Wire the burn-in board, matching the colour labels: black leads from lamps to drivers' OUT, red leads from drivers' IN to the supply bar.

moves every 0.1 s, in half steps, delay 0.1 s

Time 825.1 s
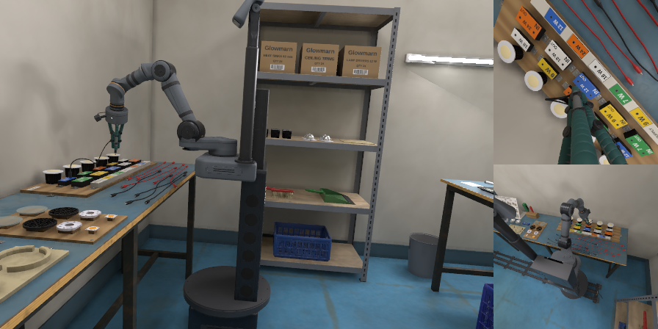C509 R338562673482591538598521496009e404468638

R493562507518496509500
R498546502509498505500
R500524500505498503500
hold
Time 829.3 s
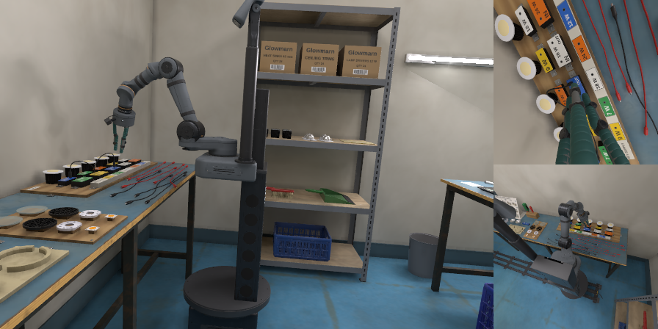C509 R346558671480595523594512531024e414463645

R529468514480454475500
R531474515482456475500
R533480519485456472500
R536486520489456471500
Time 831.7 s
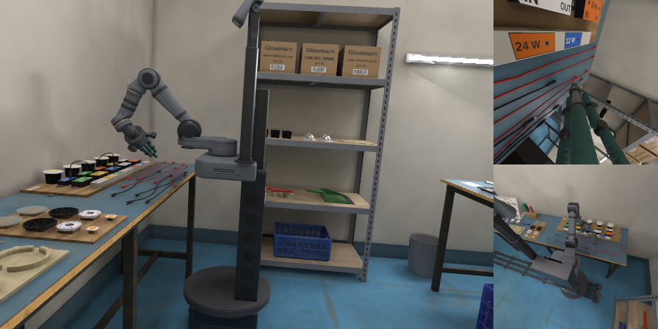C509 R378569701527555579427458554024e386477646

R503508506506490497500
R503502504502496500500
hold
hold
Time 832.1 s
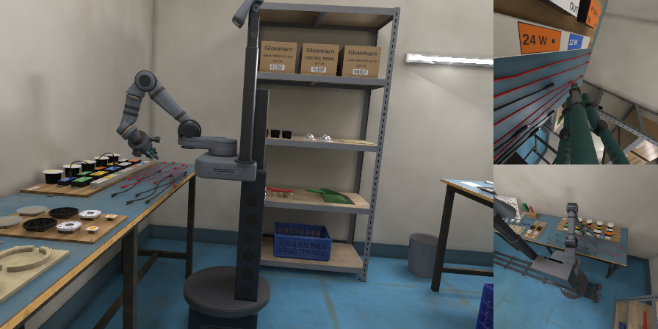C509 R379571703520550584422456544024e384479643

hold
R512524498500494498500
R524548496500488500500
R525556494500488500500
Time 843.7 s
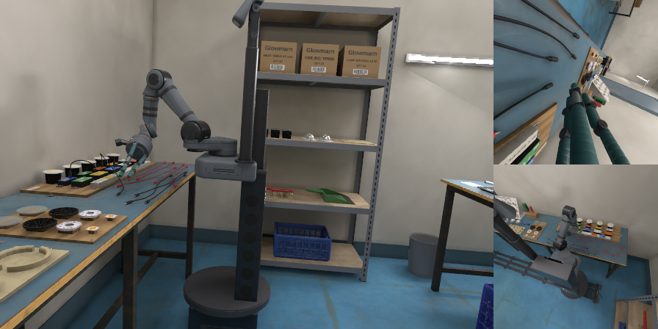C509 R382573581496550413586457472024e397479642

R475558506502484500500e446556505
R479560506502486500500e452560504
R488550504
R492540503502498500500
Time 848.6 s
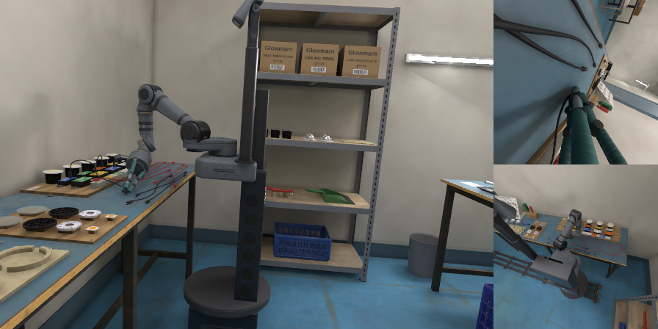C509 R383589587499550413586456474010e387493650

R500500500
hold
hold
hold
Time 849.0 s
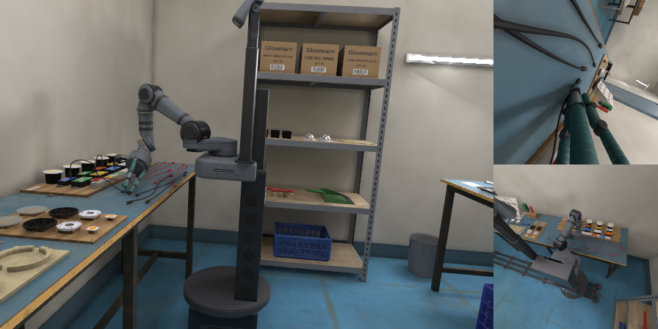C509 R383589587499550413586456474023e387493650

R501498504500498500500
R501484518500494500500
R500462536500488500500
R499434553500474502500
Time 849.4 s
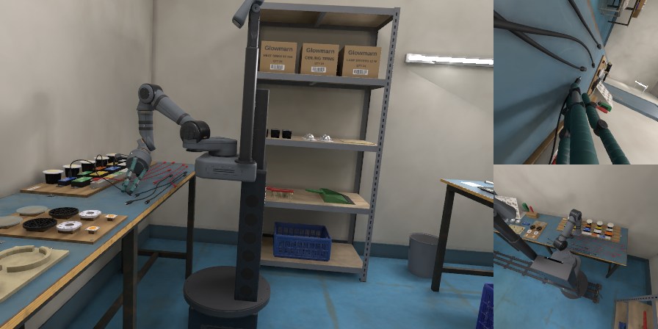C509 R383588589501550413587456476024e388492651

R500414559498460500500
R501412553500452498500
R501418542500450498500
R504426534498450498500
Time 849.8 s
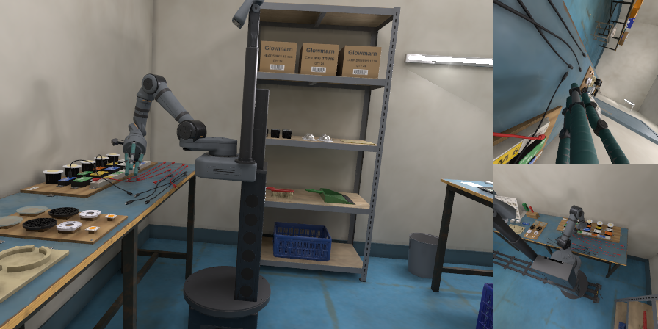C509 R383569602527551418590457503024e390479652

R504430536498448498500
R501442544498448498500
R503454552498448498500
R502468562496448499500
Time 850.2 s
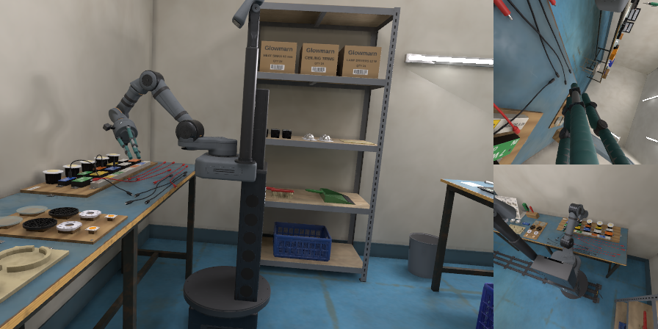C509 R384555611556551435582456536024e386479651

R503478568496448499500
R504488572498452498500
R505494568500456498500
R505498558500462498500
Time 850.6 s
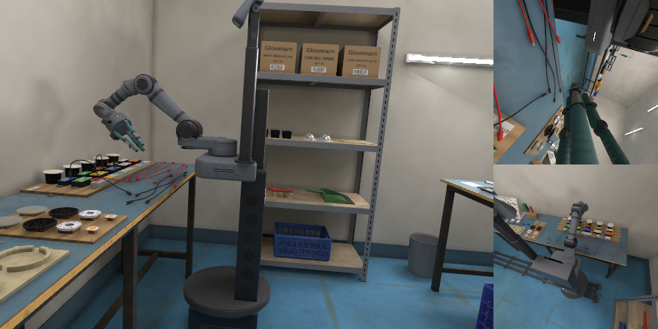C509 R384550626576551459564457564024e379484654

R503500544498472498500
R502500524498484498500
R501500508500494498500
hold
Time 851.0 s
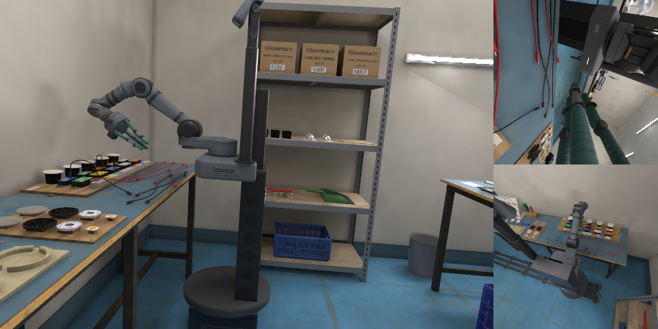C509 R385550634582550473551457574024e377487654

hold
R501506520500490500500
R503510542500478500500
R502512562500464500500
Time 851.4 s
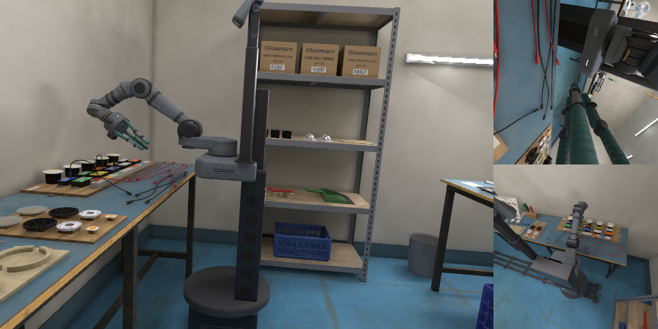C509 R385551637584550478547457577024e376488654

R503516579500454500500
R506520584500450500500
R506520586500450500500
R506520588502448500500
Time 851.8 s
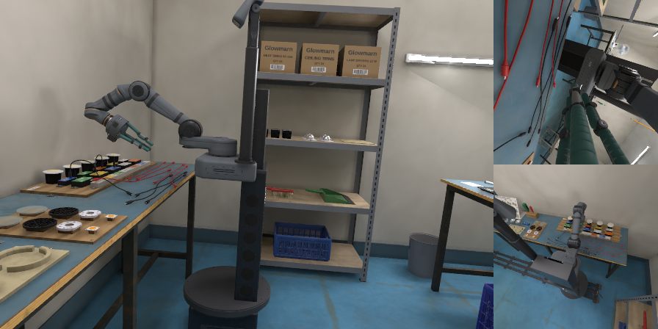C509 R386555654586550506518457588024e375490653

R504520588502448500500
R504522586500448500500
R504524586500448500500
R504524586500448502500
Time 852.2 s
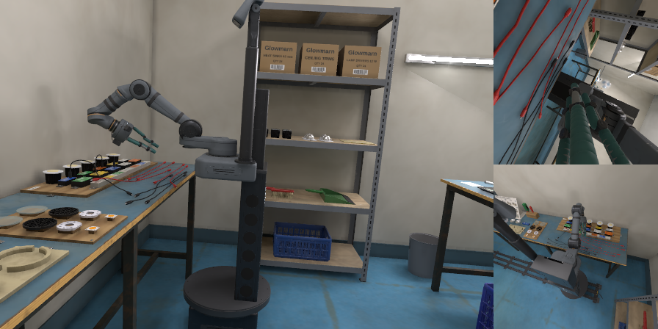C509 R387559674578549539483457589024e377487651

R504524586500448502500
R504524586500450502500
R504526586500450502500
R506526586498450502500
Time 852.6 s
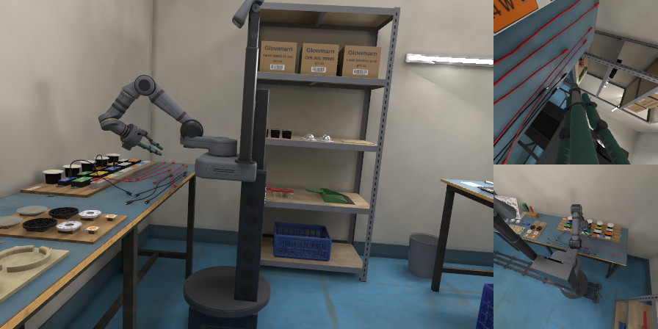C509 R388565693557549566451456575024e383482652

R506524584498450500500
R506522572500456500500
R505518558500466502500
R503512542498476502500
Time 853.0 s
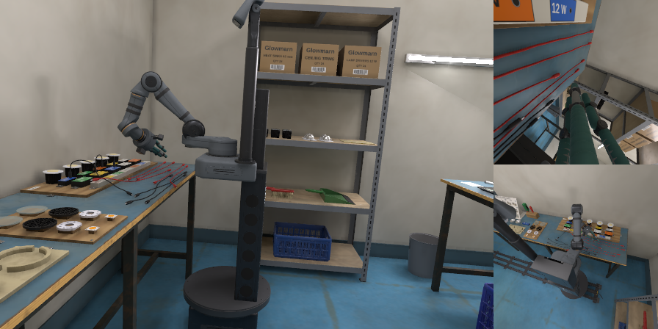C509 R389570711531549582427457553024e388478655

R505508528498484500500
R502506514498492500500
hold
R500500500500500500500
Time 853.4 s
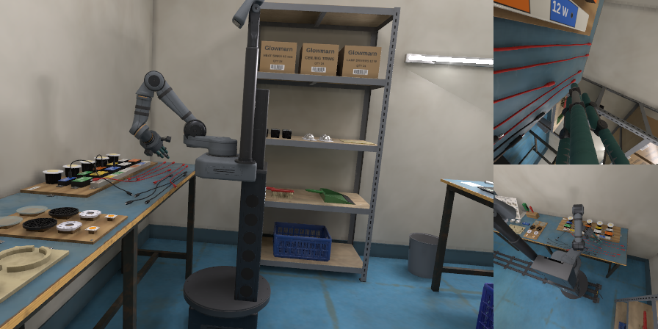C509 R390571716522550584422457546024e389478657

hold
R502504500
R510524498
R518546499
R520556499
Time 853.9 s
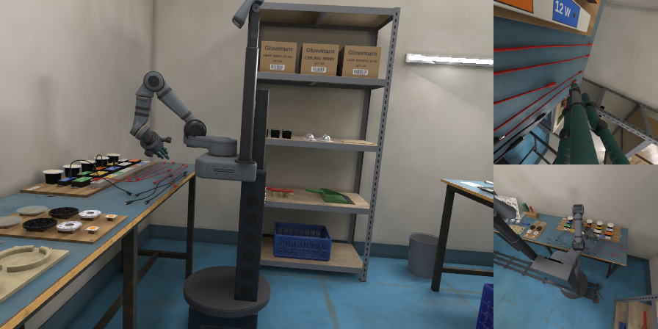C509 R391575716522550584422457546024e386482656

R518558499
R510550498
R504538499
R502526500
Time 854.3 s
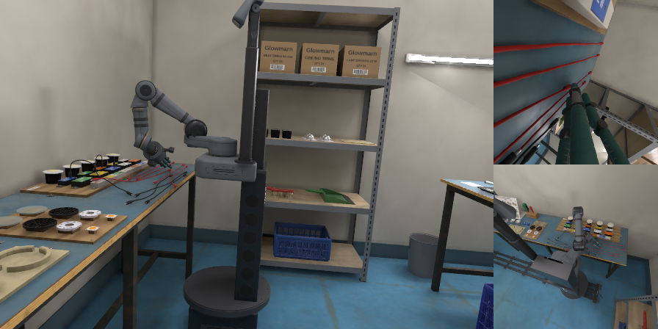C509 R394586715522549584422456545024e379492654

R502516500
R500508500
hold
hold
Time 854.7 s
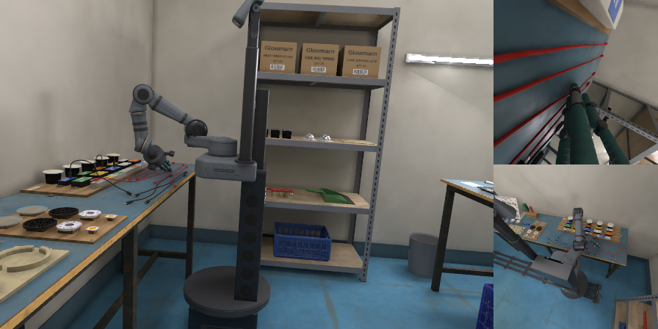C509 R395589715522549584423456546024e378494653

R500506500498500498490
R500506500498500498490
R500508500498500500490
hold
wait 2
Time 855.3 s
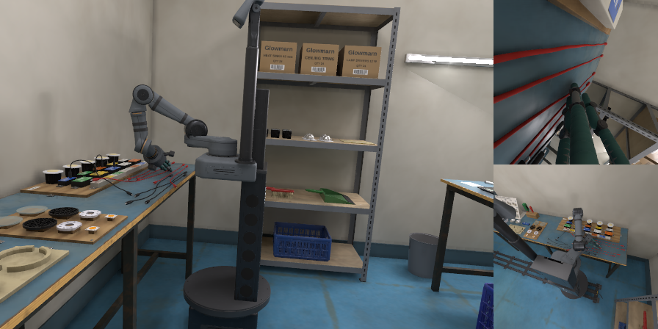C509 R395589715522549585423456545021e378494653

R494504501498500500482
hold
hold
hold
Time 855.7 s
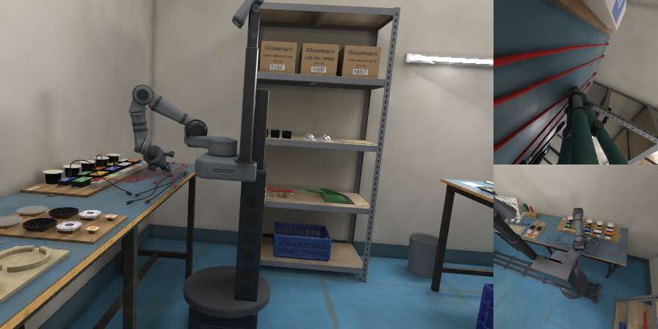C509 R395590715522550584422457546010e377494653

hold
hold
hold
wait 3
R502494512500498500500
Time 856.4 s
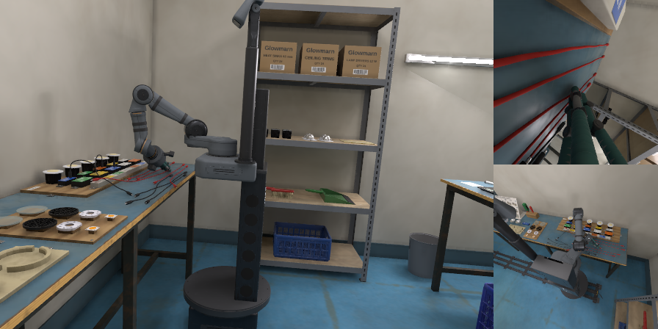C509 R394590715522550584422457546009e378494653

R504484534500496500500
R504480564500494500500
R505478592500492500500
R506486609500492500500
